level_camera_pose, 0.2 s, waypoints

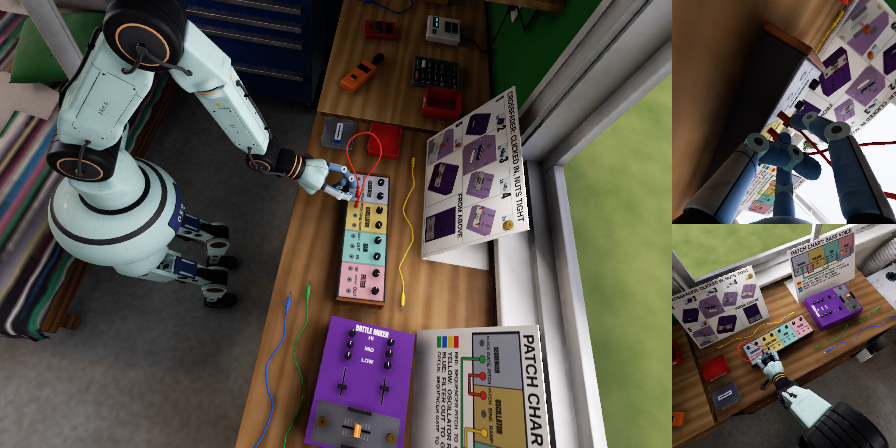R 85 796 474, 87 49 -10, 49 -87 -5, 25, tips 0 29 102, 14 9 147, -14 9 147. Base. Camera 1759, 6 90 42, 100 -6 0
R521699369587549490549413495025t500500500i500500500m500500500 B500500500

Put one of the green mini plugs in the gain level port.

R515698367582556490555417487025i499501501m501500500
